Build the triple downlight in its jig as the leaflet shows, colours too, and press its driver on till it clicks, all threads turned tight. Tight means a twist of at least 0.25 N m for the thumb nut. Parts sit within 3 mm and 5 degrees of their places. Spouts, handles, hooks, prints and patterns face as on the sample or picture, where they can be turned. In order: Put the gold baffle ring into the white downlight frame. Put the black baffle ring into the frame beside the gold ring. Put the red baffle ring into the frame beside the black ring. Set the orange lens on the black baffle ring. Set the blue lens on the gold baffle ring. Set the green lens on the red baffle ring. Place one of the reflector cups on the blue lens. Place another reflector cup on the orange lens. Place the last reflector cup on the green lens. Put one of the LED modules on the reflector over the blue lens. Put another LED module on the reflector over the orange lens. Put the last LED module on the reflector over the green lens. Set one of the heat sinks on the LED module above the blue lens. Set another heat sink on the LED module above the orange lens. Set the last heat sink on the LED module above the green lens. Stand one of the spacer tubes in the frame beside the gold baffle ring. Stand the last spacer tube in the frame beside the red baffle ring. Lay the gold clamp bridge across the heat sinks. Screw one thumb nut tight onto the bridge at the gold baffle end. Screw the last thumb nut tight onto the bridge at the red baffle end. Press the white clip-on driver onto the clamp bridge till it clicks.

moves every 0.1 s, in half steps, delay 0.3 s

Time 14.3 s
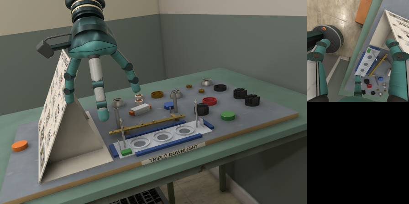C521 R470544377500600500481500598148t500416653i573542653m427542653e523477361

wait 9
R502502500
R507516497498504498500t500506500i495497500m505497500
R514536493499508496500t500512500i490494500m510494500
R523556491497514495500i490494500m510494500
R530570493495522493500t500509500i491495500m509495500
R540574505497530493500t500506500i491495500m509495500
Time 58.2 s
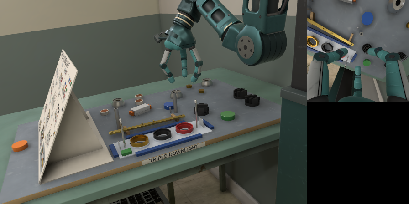C521 R515559452500600500593500536059t500462652i533519653m467519653e559530406

B492499573
B492499577
B492499580
B491499583
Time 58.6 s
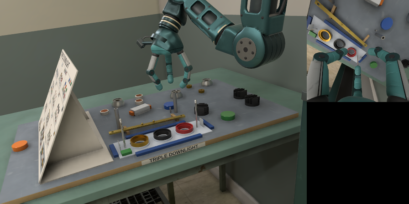C521 R504559437500600500585499553059t500462652i533519653m467519653e557530401

B491499585
B491499586
B491499586
B491499586
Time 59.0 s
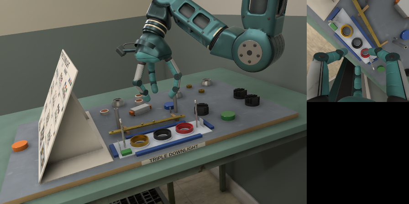C521 R495559416500600500570499571059t500462652i533519653m467519653e555530394

B491499585
B491499582
B491499579
B492499575
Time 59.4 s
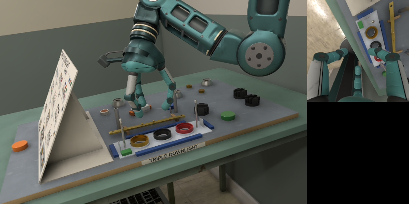C521 R491559393500600500550499587059t500462652i533519653m467519653e554530386

B493499570
B494499564
B494499558
B495500552
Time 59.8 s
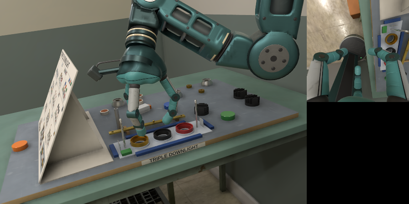C521 R492559372500600501530499595059t500462652i533519653m467519653e556530379

B495500545
B496500537
R500500502 B497500529
B498500521
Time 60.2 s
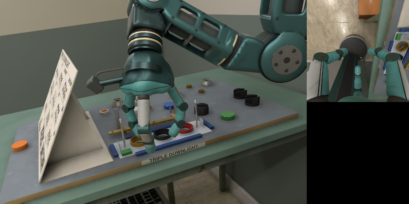C521 R496559358500600501515499599059t500462652i533519653m467519653e557530375

B499500512
B501500505
B510500501
B524500500
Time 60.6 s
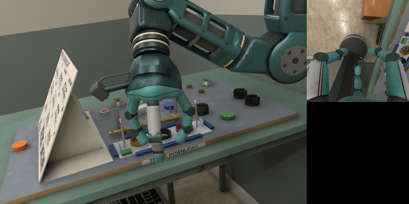C521 R498559353500600501508499600059t500462652i533519653m467519653e559530373

B539500500
B550500501
B558500501
B562500501
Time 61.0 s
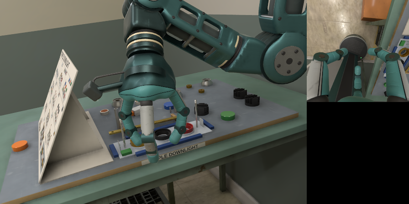C521 R491558353499600500508500600059t500462652i533519653m467519653e550531373

B561500501
B556500501
B548500500
B536500500
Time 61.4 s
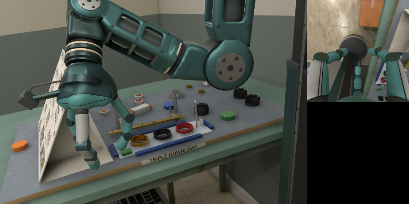C521 R464559353500600500508499600059t500462652i533519653m467519653e525530373

B521500500
hold
hold
hold
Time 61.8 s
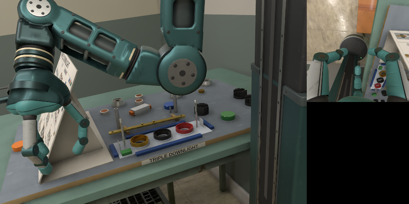C521 R447559353501600500508499600059t500462652i533519653m467519653e509530373

hold
hold
hold
hold
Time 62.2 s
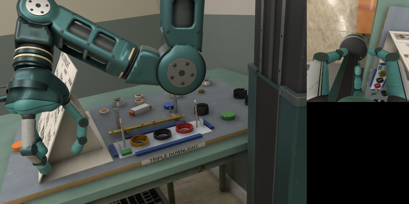C521 R450559353500600500508500600059t500462652i533519653m467519653e509530373

hold
hold
R496502504502494506500t500496500i504502500m496503500
R484508507506486510500
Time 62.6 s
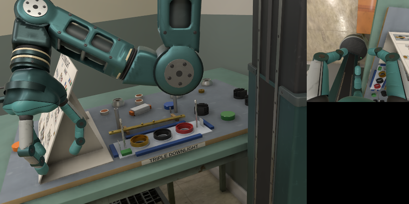C521 R448559353500600500508500600059t500462652i533519653m467519653e509530373

R476512511509478514500t500496500
R474512511511474518500i502501500
R467512513513468523500
R461514517517460527500
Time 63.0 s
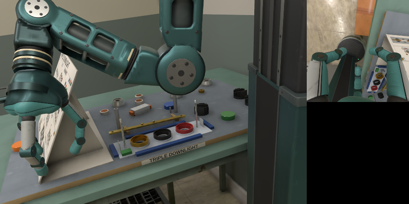C521 R446560354494600504499496600067t500458652i536521653m464521653e509530373

R451516518521452531500
R445516518523446533500
R441516518525442531500
R441514518527440531500
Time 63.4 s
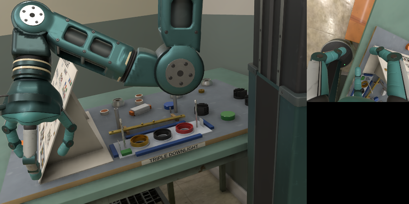C521 R437563358473596511474482595068t500457652i537521652m463521653e509530373

R443514520529440527500
R445516522529438523500
R445518522531438519500
R443516522533438517500
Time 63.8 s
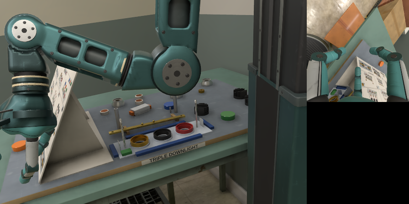C521 R424566362449585511444457571068t500457652i537521652m463521653e507530373

R441514520534438513500
R441512520534438509500
R439508518534438505500
R439506518536438501500
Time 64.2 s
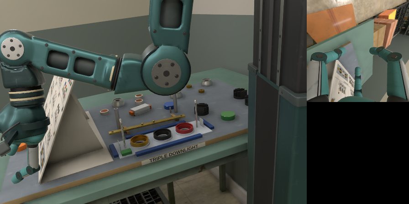C521 R412570366435576503428437529068t500457652i537521652m463521653e501529373

R439504518536438497500
R441502518534438495500
R443500520534440489500
R445496522535440485500
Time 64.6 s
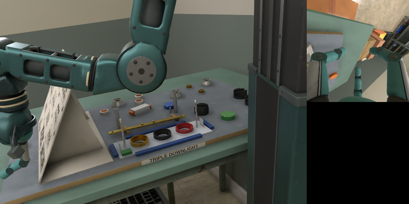C521 R399571370435576493427435479068t500457652i537521652m463521653e489527372

R447490526535440483500
R451486534533440481500
R458484544531440479500
R464482559529440477500
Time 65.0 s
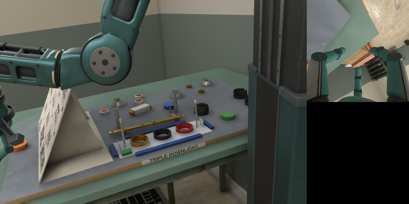C521 R388571374447584486441452435068t500457652i537521652m463521652e473520372

R475484579527442475500
R486488598525444475500
R502496608523448477500
R512502611519454479500
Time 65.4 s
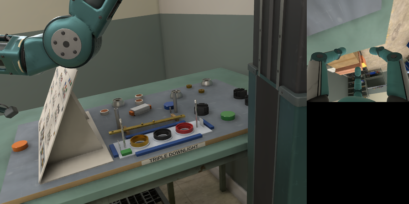C521 R381568387469594486470476408068t500457652i537521652m463521652e460510376

R520504609517458481500
R522504603515462481500
R523504589515468485500
R517502571510476488500
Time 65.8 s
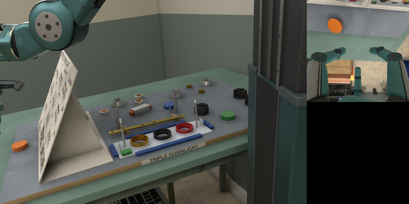C521 R383568410488599492501492400068t500457652i537521652m463521652e455504385

R514504549508484492500
R509502532506490494500
R505500514
R502498504500498500500
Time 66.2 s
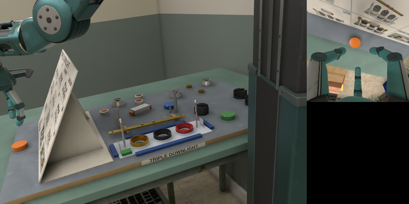C521 R387568425499600498520498402068t500457652i537521652m463521653e454502391

hold
hold
R500502500
R500512500e500510500
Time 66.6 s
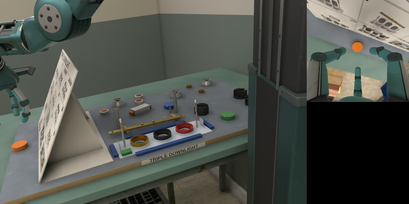C521 R388568428500600499522499402068t500457652i537521652m463521653e454502392

R500526500e500526500
R500540500e500538500
R498542500e498542500
R498536500e500540498
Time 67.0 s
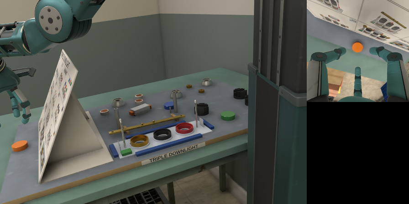C521 R388571428500600499522499402068t500457652i537521652m463521652e454505392

R500522500e500528498
hold
hold
hold
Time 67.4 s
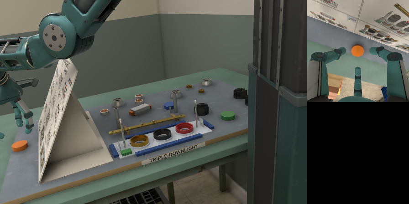C521 R388579428500600499522499402068t500457652i537521652m463521653e454513392

hold
R498504498i499500500m501500500
R496518496502498500500t500505500i496497500m504497500
R494536496502496500500
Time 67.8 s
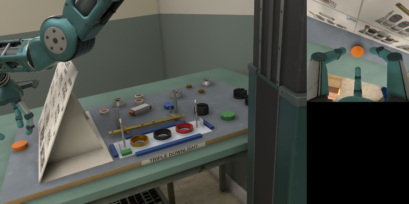C521 R388579428500600499522499402068t500457652i537521652m463521653e454513392

R494546498502496500500i496497500m504497500
R496544500t500504500i496497500m504497500
R500534498t500504500i496497500m504497500
R502520498t500504500i496497500m504497500
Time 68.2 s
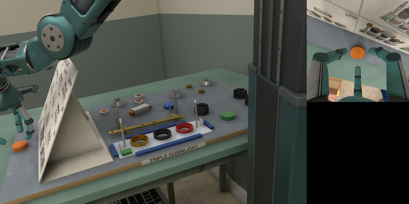C521 R387585427500600500524500403060t500462652i533519653m467519653e452510392

Rt500504500i496497500m504497500
R500502500t500504500i496497500m504497500
Rt500504500i496497500m504497500
Rt500504500i496497500m504497500
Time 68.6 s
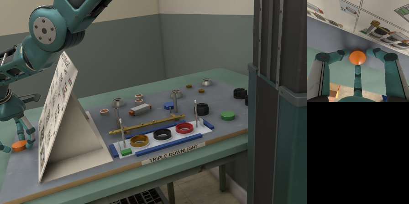C521 R387590427500600500524500403049t500466652i528516652m472516652e450507392

Rt500504500i496497500m504497500
Rt500501500i497498499m503498499
Rt500505498i492495497m508495497
Rt500509496i487492494m513493494
Rt500511496i486492494m514492494
hold
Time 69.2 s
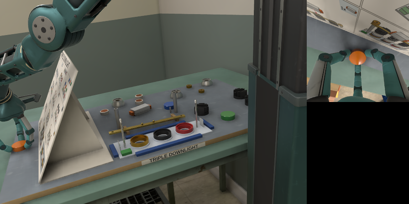C521 R387590427500600501524501403041t500470652i524514653m476514653e450507392

R500496500
R500480500
R498464498
R493452480500496496500
R486446457500492494500
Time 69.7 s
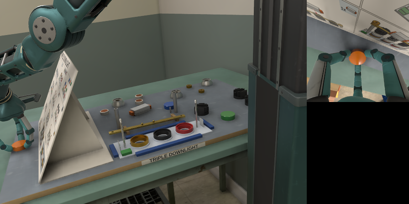C521 R387588427500600501524501403039t500471652i524514652m476514652e451508392

R477446429502488490500
R474448407502486488500
R480450395504484488500
R492458394504484488500
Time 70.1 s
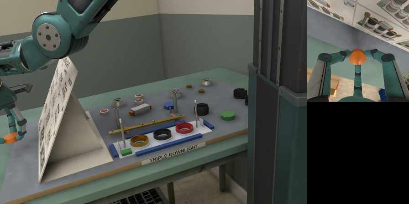C521 R384578419504600501529500404039t500471652i524514652m476514652e451510387

R508468394502480490500
R524478395500478492500
R544490398500478496500
R558496402500476498500
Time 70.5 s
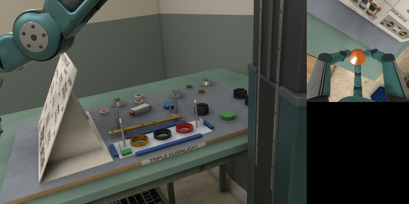C521 R382569397511599505541500409039t500471652i524514652m476514652e449509375

R574498409498474500500
R581496415498474502500
R585494423496474502500
R589490429496472502500
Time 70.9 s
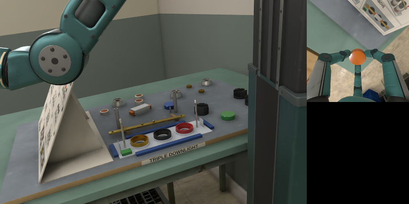C521 R394567376511599508556500417039t500471652i524514652m476514652e462522366

R593488434496472504500
R595486436494472504500
R598484440494472504500
R600482444494472504500
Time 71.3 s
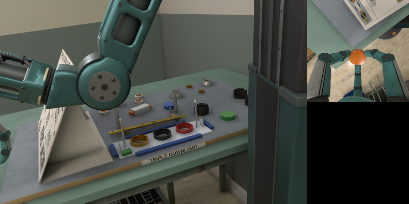C521 R412565361507599508571500430039t500471652i524514652m476514652e480532362

R600480448494470504500
R598480452492470502500
R585482463494474502500
R569484473494480502500
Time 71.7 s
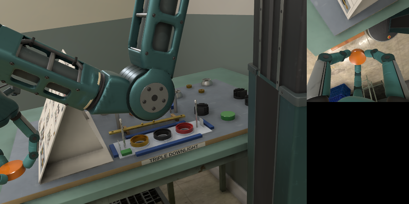C521 R433562349502600505584501446039t500471652i524514652m476514652e497538363

R547488482496486500500
R530492489496490500500
R514496495
R504498498
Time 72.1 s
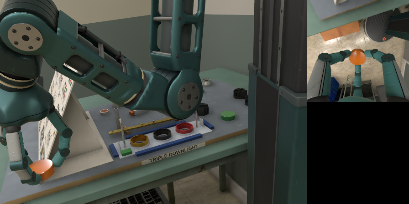C521 R448558342500600501592501460039t500471652i524514652m476514652e507540367

hold
hold
B497500500
B487500500
B472500500
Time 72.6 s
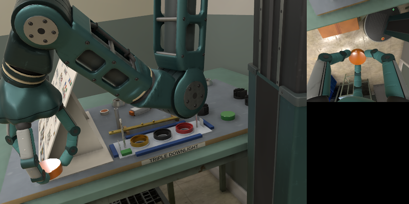C521 R450558342500600500593500462039t500471652i524514652m476514652e508540367

B458500500
B447500500
B440500500
Ri487491494 B438500500
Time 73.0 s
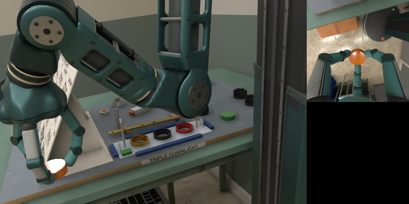C521 R456558342500600500593500462039t500471652i524514652m476514652e518540367

B440500500
Ri487491494 B445500500
Ri487491494m512492494 B455500500
Ri487491494m512492494 B467500500
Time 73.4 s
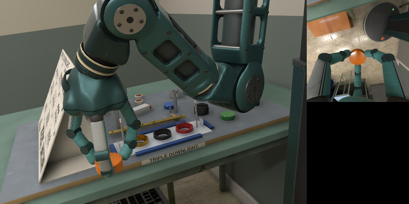C521 R483558342499600500593501462039t500471652i524514652m476514652e543540367

Ri487491494m512492494 B482500500
Ri487491494m512492495 B494500498
Ri487491494m512492495 B501500493
Ri487491494m512492495 B502500485
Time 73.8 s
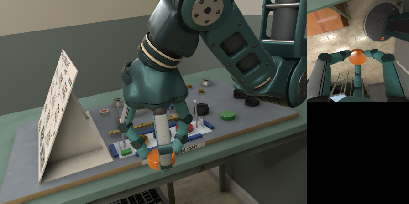C521 R501557342499600500593501462039t500471652i524514652m476514652e558540367

Ri488491494m512492495 B502500477
Ri488491494m512492495 B502500469
Ri488491494m512492495 B503500462
Ri488491495m512492495 B504500454
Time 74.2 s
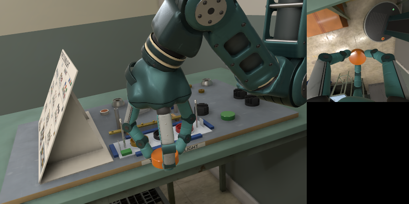C521 R498558344500600500591500460039t500471652i524514652m476514652e557540368

Ri488491495m512492495 B504500448
R496502502i488491495m512492495 B504500441
Ri488491494m512492495 B505500436
R502498502i488491494m512492495 B505500430
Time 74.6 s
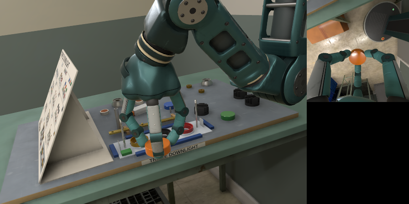C521 R495558354500600500586501449039t500471652i524514652m476514652e555540372

Ri488491494m512492495 B506500426
Ri488491495m512492495 B506500422
Ri488491495m512492495 B506499418
Ri488491495m512492495 B506499416
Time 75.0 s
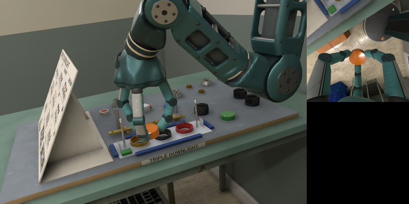C521 R491558372500600500575500434039t500471652i524514652m476514652e554540378

Ri488491494m512492495 B507499414
Ri488491494m512492495 B507499413
R501500502i488491494m512492495 B506499412
Ri488491495m512492495 B506499413
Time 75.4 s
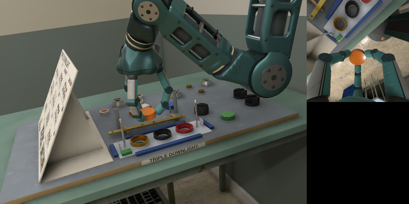C521 R491558395500600500557500418039t500471652i524514652m476514652e553540386

Ri488491495m512492495 B507499415
Ri488491495m512492495 B507499416
Ri488490495m512492495 B506499419
Ri488490494m512492495 B505499422
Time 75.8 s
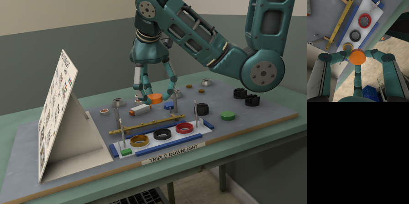C521 R497558419500600500535500406039t500471652i524514652m476514652e555540394

Ri488490494m512492495 B505499426
Ri488490494m512492495 B505499431
Ri488490494m512492495 B505499436
R498500499i488490494m512492495 B505500441
